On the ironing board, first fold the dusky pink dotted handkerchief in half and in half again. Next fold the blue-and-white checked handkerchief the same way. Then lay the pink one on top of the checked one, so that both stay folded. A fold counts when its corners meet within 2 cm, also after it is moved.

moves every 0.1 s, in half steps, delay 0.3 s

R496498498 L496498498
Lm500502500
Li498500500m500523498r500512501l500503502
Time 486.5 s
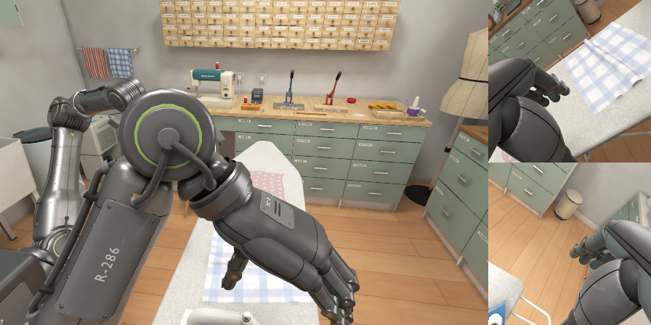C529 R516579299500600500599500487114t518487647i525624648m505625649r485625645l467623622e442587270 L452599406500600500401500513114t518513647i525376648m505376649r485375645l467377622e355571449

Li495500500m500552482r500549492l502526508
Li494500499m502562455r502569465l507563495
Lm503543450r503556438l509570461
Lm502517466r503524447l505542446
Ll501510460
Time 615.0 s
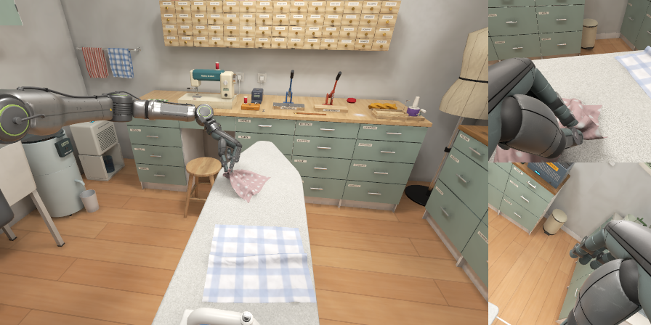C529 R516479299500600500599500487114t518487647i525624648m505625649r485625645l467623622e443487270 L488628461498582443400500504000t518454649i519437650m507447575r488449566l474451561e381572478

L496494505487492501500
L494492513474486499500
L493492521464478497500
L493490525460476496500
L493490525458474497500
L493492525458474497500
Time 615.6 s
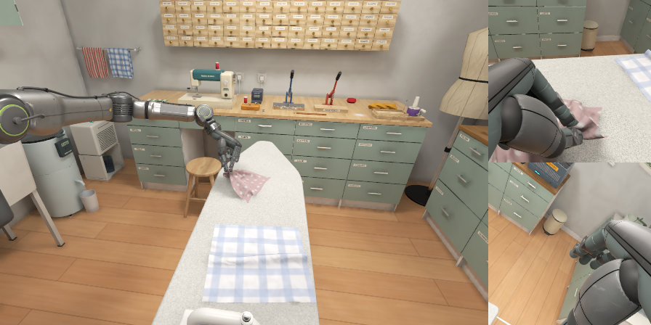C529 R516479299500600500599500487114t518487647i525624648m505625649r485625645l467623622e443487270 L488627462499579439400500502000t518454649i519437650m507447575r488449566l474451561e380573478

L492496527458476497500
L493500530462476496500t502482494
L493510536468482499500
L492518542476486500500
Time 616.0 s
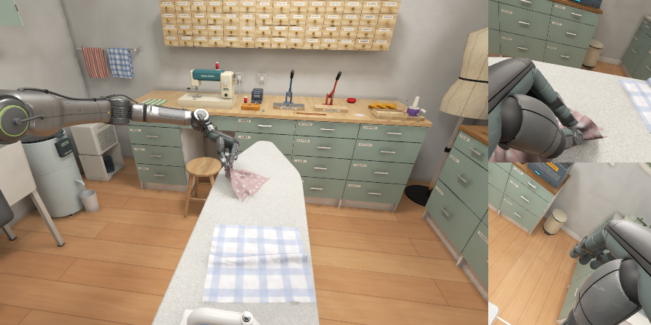C529 R516479299500600500599500487114t518487647i525624648m505625649r485625645l467623622e442487270 L487626465510564424401501488000t518454649i519437650m507447575r488449566l474451561e378576477

L491524546482490501500
L492524542488492501500
L493518530
L495508515496498500500
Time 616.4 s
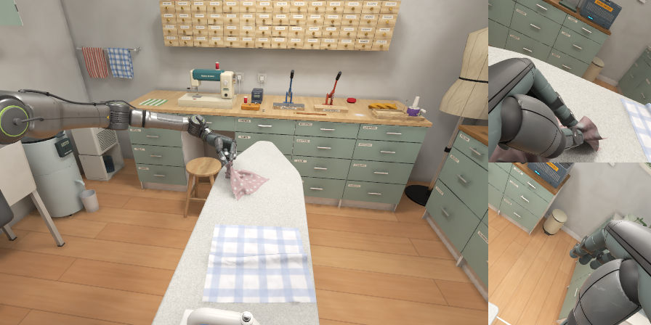C529 R516479299500600500599500487114t518487647i525624648m505625649r485625645l467623622e443487270 L487626470519549415403499477000t518454649i520437650m507447575r488449566l474451561e377581476

hold
L496498500500500500500
hold
hold
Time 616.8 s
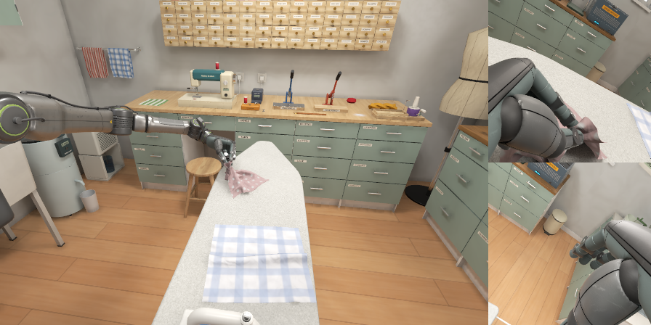C529 R516479300500600500599500487114t518487647i525624648m505625649r485625645l467623622e443487270 L487630476522544413403497474000t518454649i520437650m507447575r488449566l474451561e380585474

L495494487513506501500
L494494473526512501500
L493492462537518501500
L489492456543522502500
L490490454545524502500
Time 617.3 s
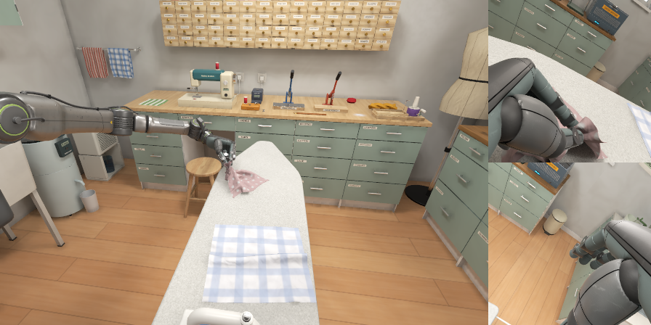C529 R516479299500600500599500487114t518487647i525624648m505625649r485625645l467623622e443488269 L486630476521544413403497475000t518454649i520437650m507447575r488449566l474451561e380585474

L488490453548524501500
L488492453548524501500
L488492453548524501500
L488496453548524501500
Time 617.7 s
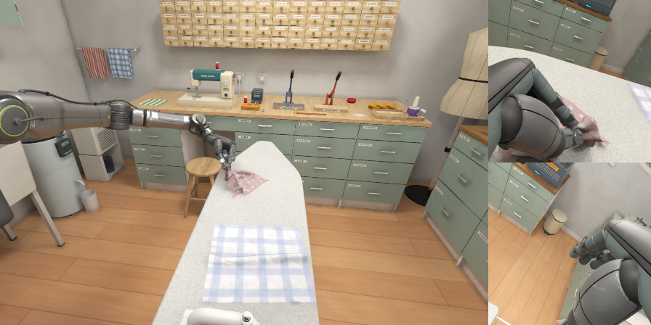C529 R516479299500600500599500487114t518487647i525624648m505625649r485625645l467623622e443487269 L485630471512562422401500485000t518454649i519437650m507447575r488449566l474451561e378579477

L489498456548526501500
L487508455547526499500
L486514457544528495500
L485522456543530493500
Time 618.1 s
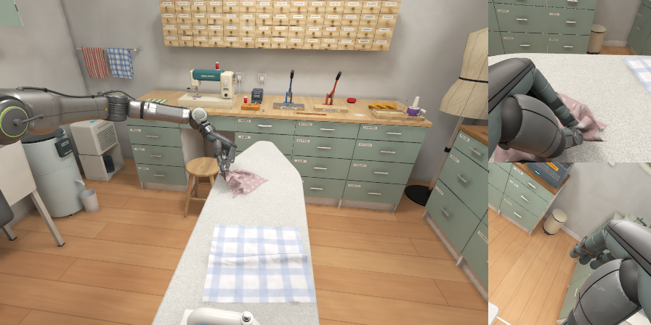C529 R516479299500600500599500487114t518487647i525624648m505625649r485625645l467623622e442487270 L483631464502580440400501498000t518454649i519437650m507447575r488449566l474451561e376571479

L485524460541530492500
L489526467536528492500
L491528476529524493500
L497530488519516496500
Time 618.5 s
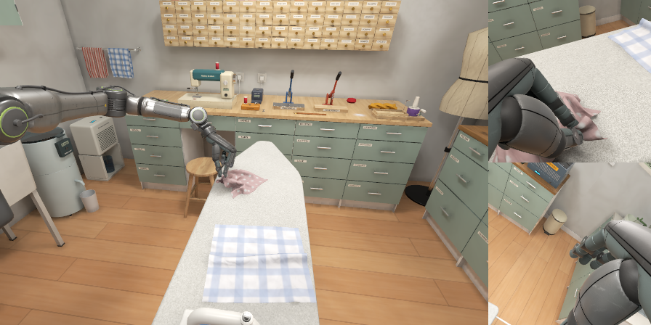C529 R516479299500600500599500487114t518487647i525624648m505625649r485625645l467623622e442487270 L482634459496592461401501513000t517454649i519437650m507447575r488449566l474451561e376567480

L500534496512512499500
L504534502504508500500
L505532504
L503522503
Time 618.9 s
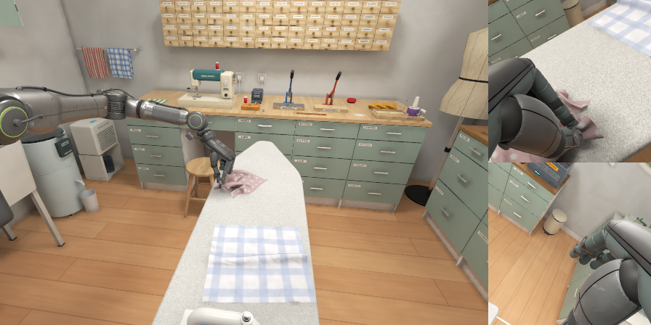C529 R516479299500600500599500487114t518487647i525624648m505625649r485625645l467623622e442487270 L480639455495597478404501526000t517454649i519437650m507447575r488449566l474451561e376571479

L499512502500502500500
hold
hold
hold
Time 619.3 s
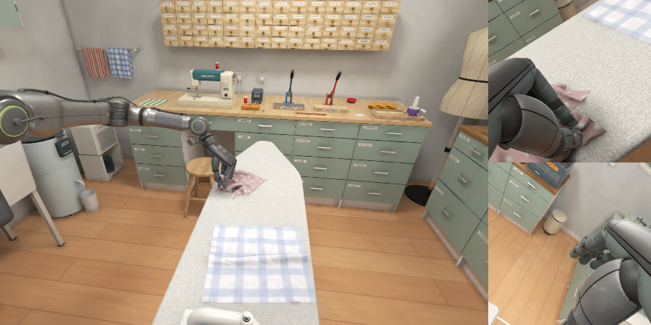C529 R516479300500600500599500487114t518487647i525624648m505625649r485625645l467623622e442487270 L481644456494598480404500530000t517454649i519437650m507447575r488449566l474451561e377578477

hold
Lt502483494
Lt502490496i502509496m500500503r500501502l501501502
L497494497t501502499i500495500m500501507r500501505l501501504
Lt501510499i498485501m500503510r500504508l501503507
Lt500511499i498488499m500502509r500502509l501502507
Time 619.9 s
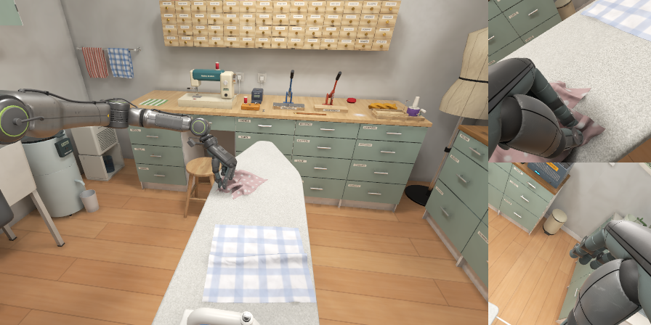C529 R516479299500600500599500487114t518487647i525624648m505625649r485625645l467623622e442487270 L481645456494598480405500530000t517454649i519437650m507447575r488449567l474451561e377578477

L498496499t500509500i498487498m500500507r500501506l500501505
Li499494499m500499502l500500502
Lm500499501r500500502l500500502
Lr500500501
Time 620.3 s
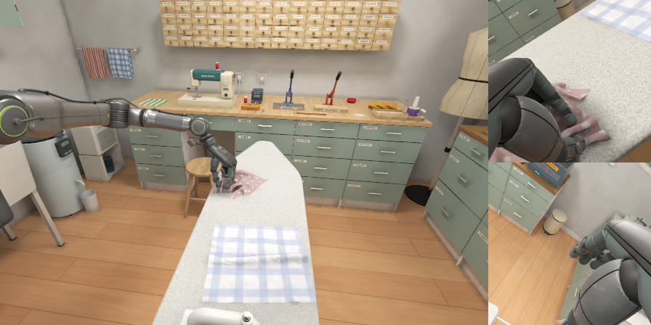C529 R516479299500600500599500487114t518487647i525624648m505625649r485625645l467623622e442487270 L481644456494598480405500530008t518464648i518428649m507449586r488452576l475454569e377578477

L496496498
Lt500499500
L496494498
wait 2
L497494497
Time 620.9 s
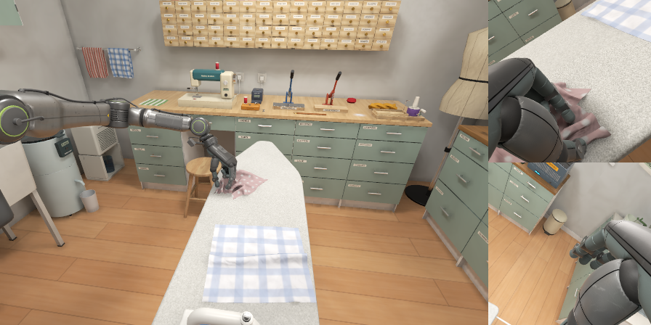C529 R516479299500600500599500487114t518487647i525624648m505625649r485625645l467623622e442487270 L481644456494598480405500530013t518466648i518423649m508448588r488452579l474454571e377578477

hold
L496490498
L498478499503500499500
L497462501
L500448504508498497500
